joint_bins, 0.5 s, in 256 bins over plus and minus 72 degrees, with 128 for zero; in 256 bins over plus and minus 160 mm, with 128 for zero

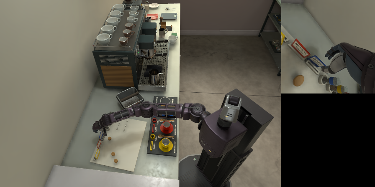R joints 81 46 -77 38 53 -62 32, 622 -508 46, -11 -14 -98, 80 -60 0, 30, tips 13 18 105, 20 61 106, 5 61 105, -8 34 56, -18 33 50. Torso joints 640. Base. Camera 633 297 1208, -27 -61 -74, -87 48 -8

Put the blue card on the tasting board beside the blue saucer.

125 127 128 125 128 131 128 62 128 133 128 128 124 128 128 124 128 128 128 128 128 128 128 128 128 128 128
